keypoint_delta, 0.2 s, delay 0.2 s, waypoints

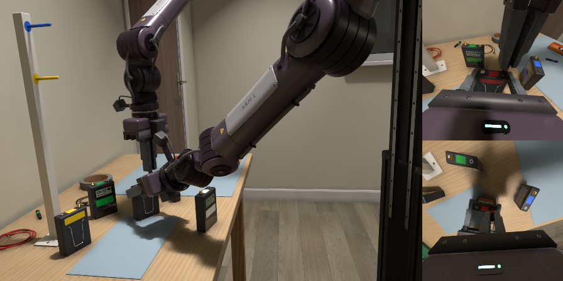R -162 238 831, -1 100 -1, 49 1 87, 8. L -179 291 817, -65 41 65, 70 -1 71, 65. Base. Camera 1145, -1 22 98, 100 6 0

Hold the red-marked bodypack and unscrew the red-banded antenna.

R499498499523501508483500497 L500502500493501493507499507 B500500500
